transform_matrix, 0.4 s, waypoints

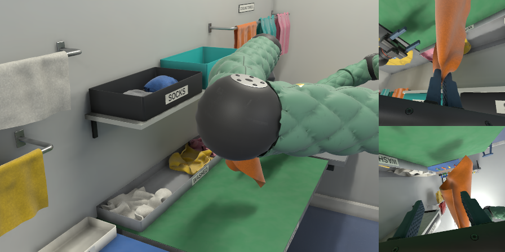R 606 -112 163, 17 94 -28, -99 17 -1, 64. L 606 88 362, 41 -49 -76, 77 64 0, 5. Base. Camera 206 1148 684, 46 -82 -34, -88 -48 -1
right matrix: -0.040 -0.985 0.167 0.606 -0.281 0.172 0.944 -0.112 -0.959 -0.009 -0.284 0.163; gripper: 0.064
left matrix: -0.490 0.767 0.414 0.606 0.587 0.641 -0.494 0.088 -0.644 0.002 -0.765 0.362; gripper: 0.005
base: 0.000 0.000 0.000

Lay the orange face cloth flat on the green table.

right matrix: -0.050 -0.972 0.229 0.609 -0.245 0.234 0.941 -0.090 -0.968 -0.009 -0.250 0.168; gripper: 0.052
left matrix: -0.631 0.568 0.528 0.609 0.434 0.823 -0.366 0.087 -0.643 -0.002 -0.766 0.362; gripper: 0.004
